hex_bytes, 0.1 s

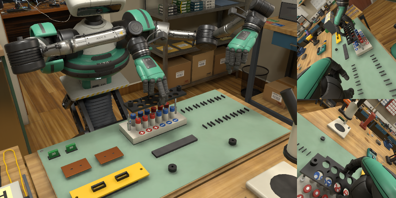R 13 455 826, 0 100 0, 52 0 -85, 52, tips 15 11 124, 24 79 125, 6 79 125, -10 41 57, -22 41 52. L 290 412 950, 1 100 0, 75 -1 66, 11, tips 15 -29 124, 16 -65 126, 6 -43 74, -10 -40 66, -22 -39 60. Base. Camera 1475, -1 49 87, 100 3 0

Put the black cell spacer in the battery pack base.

7F77C38738008008009C18008008008008008008008008008058167F67F88157EE800800800800800800E2E800800800800800800800800800800800800800800800800800800
